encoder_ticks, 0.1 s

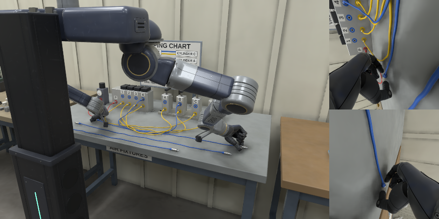R joints 71 70 -129 87 -4 -61 55, 475 -494 854, 0 -76 -65, 100 1 -1, 13, tips 17 27 107, 17 67 108, 6 44 74, -10 40 66, -21 39 59. L joints 55 63 -130 97 -8 -80 56, 473 322 855, 15 75 -64, -98 20 0, 12, tips 17 -28 107, 17 -67 108, 6 -43 74, -10 -40 66, -21 -39 60. Torso joints 648. Base. Camera -538 -563 1366, 86 39 -33, 41 -91 0
2857,2845,586,3035,2006,1355,2673,13,17,27,107,17,67,108,6,44,74,-10,40,66,-21,39,59,2677,2762,571,3156,1962,1138,2689,12,17,-28,107,17,-67,108,6,-43,74,-10,-40,66,-21,-39,60,648,0,0,2048

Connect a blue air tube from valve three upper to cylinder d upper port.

2855,2843,582,3030,2002,1357,2678,12,17,27,106,17,66,107,6,44,74,-10,41,65,-21,39,59,2675,2759,567,3151,1959,1140,2691,12,18,-27,107,17,-66,107,6,-43,74,-10,-40,66,-21,-39,59,646,0,0,2048
